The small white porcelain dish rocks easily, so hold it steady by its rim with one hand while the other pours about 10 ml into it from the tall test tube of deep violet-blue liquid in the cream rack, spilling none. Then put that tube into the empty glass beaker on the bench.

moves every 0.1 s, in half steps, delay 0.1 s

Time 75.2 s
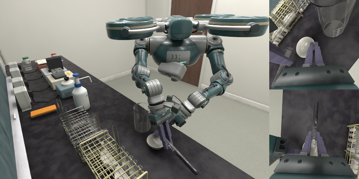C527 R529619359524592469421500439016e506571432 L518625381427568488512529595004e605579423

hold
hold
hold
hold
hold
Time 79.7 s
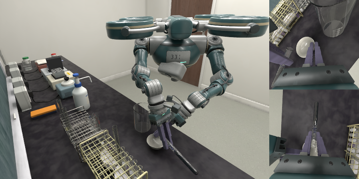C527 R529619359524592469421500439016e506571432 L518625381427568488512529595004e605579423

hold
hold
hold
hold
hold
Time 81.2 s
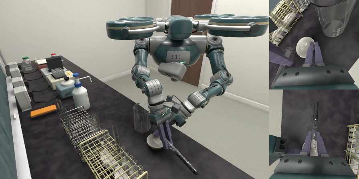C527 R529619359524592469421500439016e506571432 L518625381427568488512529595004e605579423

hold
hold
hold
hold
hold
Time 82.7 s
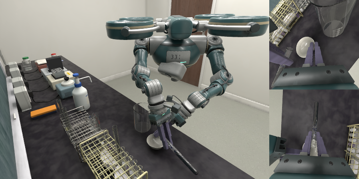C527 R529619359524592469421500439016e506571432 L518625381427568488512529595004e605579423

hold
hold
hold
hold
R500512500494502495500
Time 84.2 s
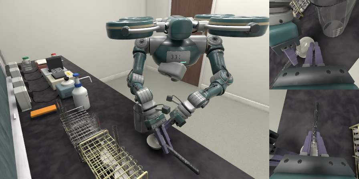C527 R529624358537579451421500439016e499585441 L518625381427568488512529595004e605579423

R500498500497500497500
R502498499497500497500
hold
R500500500497500499500
R500500500497500499500
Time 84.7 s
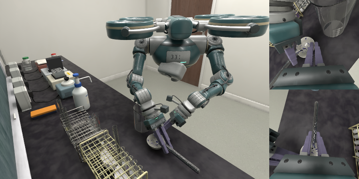C527 R529624358539577449421500439016e499586442 L518625381427568488512529595004e605579423

R501500502497500499500
hold
R500500500497500499500
hold
hold
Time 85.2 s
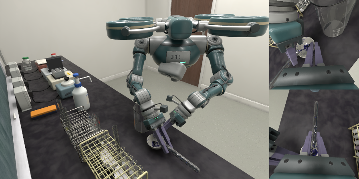C527 R529624358540576448421500439016e499587443 L518625381427568488512529595004e605579423

hold
R500500500499500498500
hold
hold
hold
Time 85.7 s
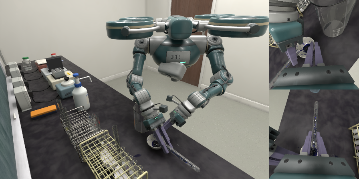C527 R529624358540575448421500439016e498587444 L518625381427568488512529595004e605579423

hold
hold
R500500500506500505500
R498502501511500509500
R498502501519500515500
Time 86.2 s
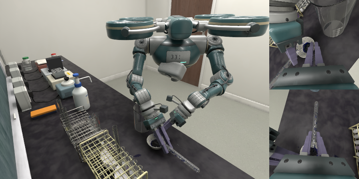C527 R529624358538578451421500439016e499585442 L518625381427568488512529595004e605579423

R499502503522500518500
R499490503522500518500
R497482503517500514500
R497484503511500507500
R499494503
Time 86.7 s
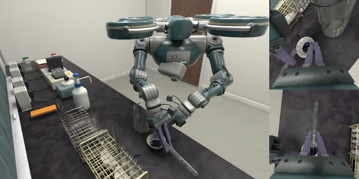C527 R529622358528589464421500439016e503576434 L518625381427568488512529595004e605579423

hold
hold
hold
hold
hold
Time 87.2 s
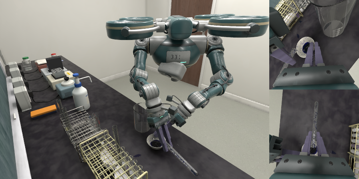C527 R529622359528589465421500439016e504575434 L518625381427568488512529595004e605579423

hold
hold
hold
hold
hold
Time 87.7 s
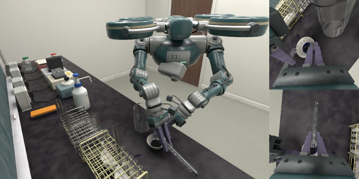C527 R529622359528589464421500439016e504575434 L518625381427568488512529595004e605579423

hold
hold
hold
hold
hold
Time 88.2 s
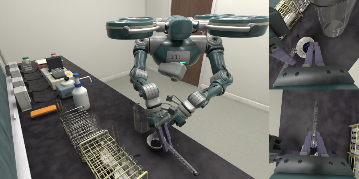C527 R529622359528589464421500439016e504575434 L518625381427568488512529595004e605579423

hold
hold
hold
hold
hold
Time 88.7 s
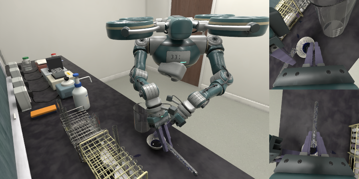C527 R529622359528589464421500439016e504575434 L518625381427568488512529595004e605579423

hold
hold
hold
hold
hold
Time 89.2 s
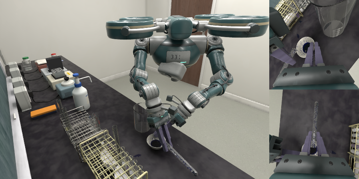C527 R529622359528589464421500439016e504575434 L518625381427568488512529595004e605579423

hold
hold
hold
hold
L500502500500500500518
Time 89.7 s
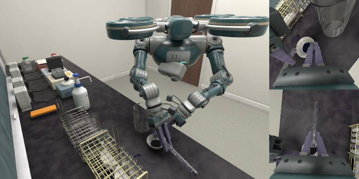C527 R529622359528589464421500439016e504575434 L518625381427568488512529595004e605579423

hold
hold
hold
hold
hold
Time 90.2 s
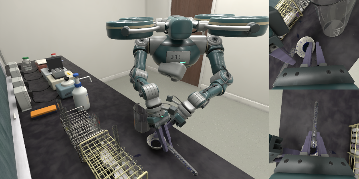C527 R529622359528589465421500439016e504575434 L518625381427568488512529595020e605579423

L500498500
hold
hold
hold
hold
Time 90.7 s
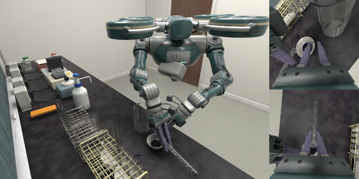C527 R529622359528589464421500439016e504575434 L518625381427568488512529595022e605579423

R500494500 L500496500
R500486500e498484501 L500486500e500484500
R500472500e498470501 L500472500e500470500
R500460500e498458501 L500460500e500458500
R500450500e498456501 L500452500e501454497
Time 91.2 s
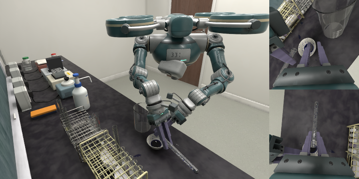C527 R529617359528589464421500439016e503570434 L518620381427568488512529595022e605574423

R500446500e499452498 L500446500e501452497
R499448498e499454498 L500448500e501454497
R500456500e500456500 L500456500e500458500
R500458500e500458500 L500458500e498458501
R500458500e500458500 L498458501e498458501
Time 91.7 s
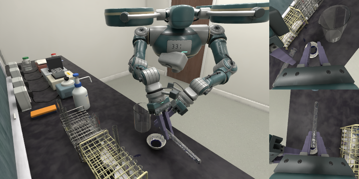C527 R529604359528589464421500439016e503559434 L519607381427568488512529595022e605563423

R500458500e500458500 L498458501e500458500
R502458499e500460500 L500458500e500458500
R500462500e501460502 L501462502e500460500
R500458500e500458500 L500458500e500458500
R500458500e500458500 L500460500e500458500
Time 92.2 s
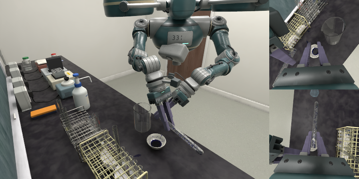C527 R529593359528589464421500439016e503548434 L518597381427568488512529595022e605552423

R500458500e500460500 L500458500e500458500
R500460500e500458500 L500460500e500458500
R500460500e500458500 L500458500e498458501
R500464500e501460502 L500466500e497460503
R500474500e501466502 L500476500e497466503
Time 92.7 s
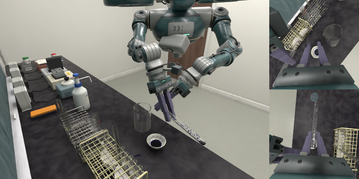C527 R529583358528589464421500439016e503538434 L518586381427568488512529595022e605541423

L500490500e497482503
hold
hold
hold
hold
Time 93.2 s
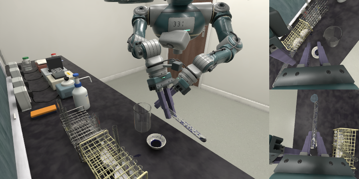C527 R529582359528589465421500439016e503535434 L518585381427568488512529595022e605539423

hold
hold
hold
hold
hold
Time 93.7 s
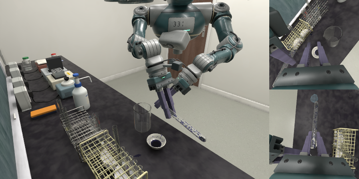C527 R529582359528589464421500439016e503535434 L518585381427568488512529595022e605539423

hold
hold
hold
hold
hold
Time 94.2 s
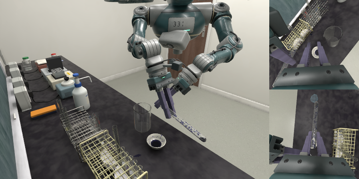C527 R529582359528589464421500439016e503535434 L518585381427568488512529595022e605539423

hold
hold
hold
hold
hold
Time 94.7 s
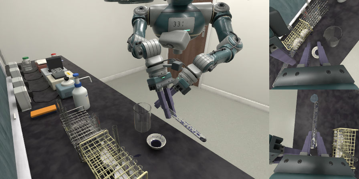C527 R529582359528589464421500439016e503535434 L518585381427568488512529595022e605539423

hold
hold
hold
hold
hold
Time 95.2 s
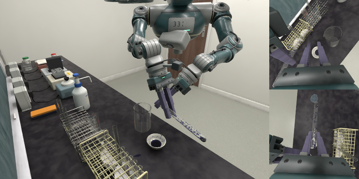C527 R529582359528589464421500439016e503535434 L518585381427568488512529595022e605539423

hold
hold
hold
hold
hold
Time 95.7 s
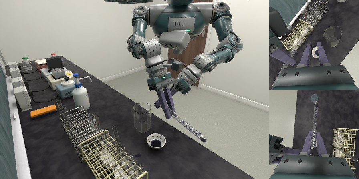C527 R529582359528589464421500439016e503535434 L518585381427568488512529595022e605539423

hold
hold
hold
hold
hold
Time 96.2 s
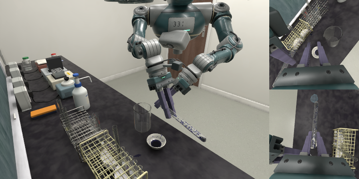C527 R529582359528589464421500439016e503535434 L518585381427568488512529595022e605539423

hold
hold
hold
hold
hold
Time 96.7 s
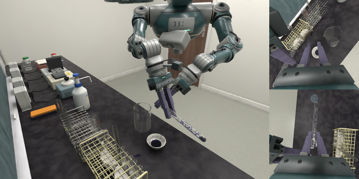C527 R529582359528589465421500439016e503535434 L518585381427568488512529595022e605539423

hold
hold
hold
hold
hold
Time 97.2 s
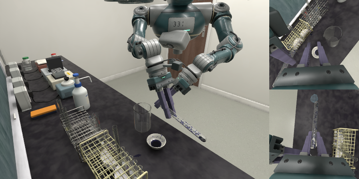C527 R529582359528589464421500439016e503535434 L518585381427568488512529595022e605539423

hold
hold
hold
hold
hold
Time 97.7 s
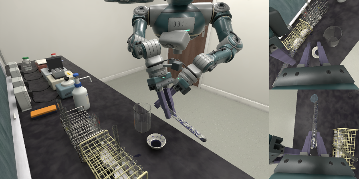C527 R529582359528589464421500439016e503535434 L518585381427568488512529595022e605539423

hold
hold
hold
hold
hold
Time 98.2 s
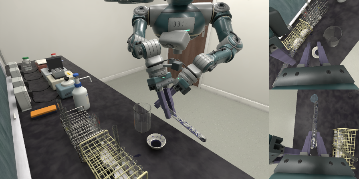C527 R529582359528589464421500439016e503535434 L518585381427568488512529595022e605539423

hold
hold
hold
hold
hold
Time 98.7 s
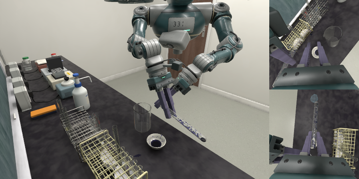C527 R529582359528589464421500439016e503535434 L518585381427568488512529595022e605539423

hold
hold
hold
hold
hold
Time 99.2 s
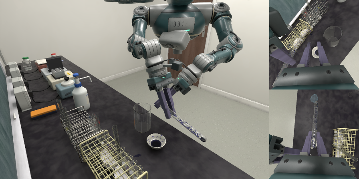C527 R529582359528589464421500439016e503535434 L518585381427568488512529595022e605539423

hold
hold
hold
hold
hold
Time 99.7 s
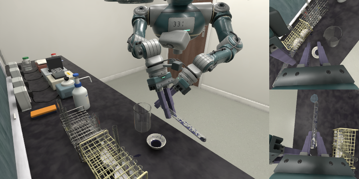C527 R529582359528589464421500439016e503535434 L518585381427568488512529595022e605539423

hold
hold
hold
hold
hold
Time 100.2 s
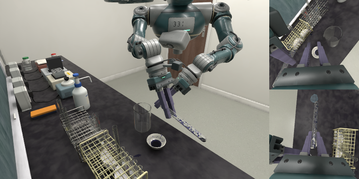C527 R529582359528589464421500439016e503535434 L518585381427568488512529595022e605539423

hold
hold
hold
hold
hold
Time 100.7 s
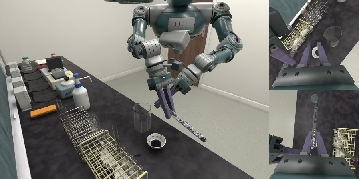C527 R529582359528589464421500439016e503535434 L518585381427568488512529595022e605539423

hold
hold
hold
hold
hold
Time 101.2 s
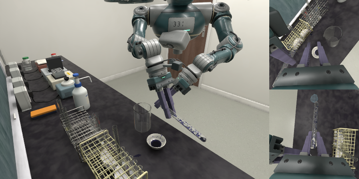C527 R529582359528589464421500439016e503535434 L518585381427568488512529595022e605539423

hold
hold
hold
hold
hold
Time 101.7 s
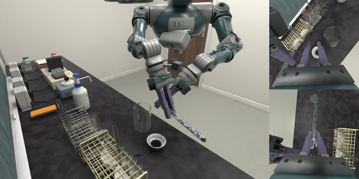C527 R529582359528589464421500439016e503535434 L518585381427568488512529595022e605539423

hold
hold
hold
hold
hold
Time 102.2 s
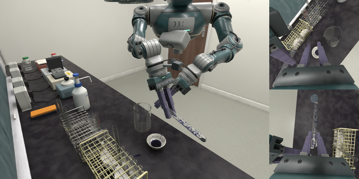C527 R529582359528589464421500439016e503535434 L518585381427568488512529595022e605539423

hold
hold
hold
hold
hold
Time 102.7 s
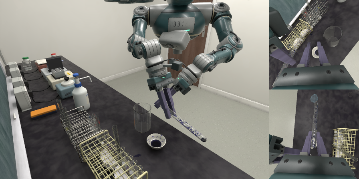C527 R529582359528589464421500439016e503535434 L518585381427568488512529595022e605539423

hold
hold
hold
hold
hold
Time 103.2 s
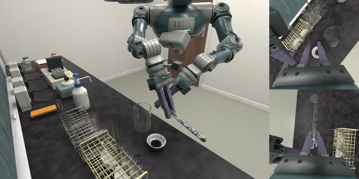C527 R529582359528589464421500439016e503535434 L518585381427568488512529595022e605539423

hold
hold
hold
hold
hold
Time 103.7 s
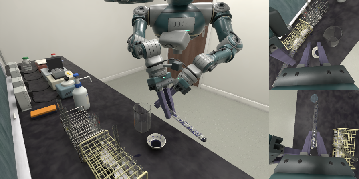C527 R529582359528589465421500439016e503535434 L518585381427568488512529595022e605539423

hold
hold
hold
hold
hold
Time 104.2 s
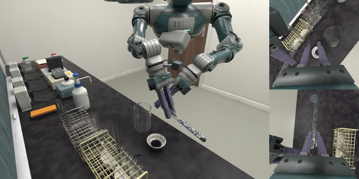C527 R529582359528589465421500439016e503535434 L518585381427568488512529595022e605539423

hold
hold
hold
hold
hold
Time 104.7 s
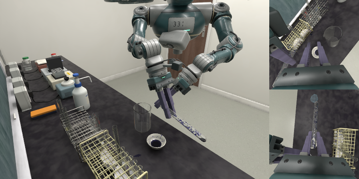C527 R529582359528589464421500439016e503535434 L518585381427568488512529595022e605539423

hold
hold
hold
hold
hold
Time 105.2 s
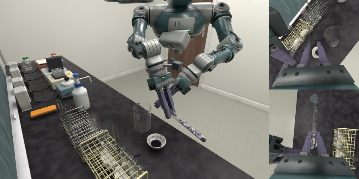C527 R529582359528589464421500439016e503535434 L518585381427568488512529595022e605539423

hold
hold
hold
hold
hold
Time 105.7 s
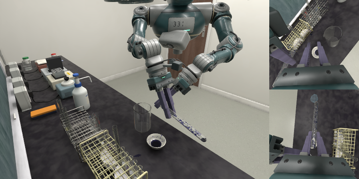C527 R529582359528589464421500439016e503535434 L518585381427568488512529595022e605539423

hold
hold
hold
hold
hold
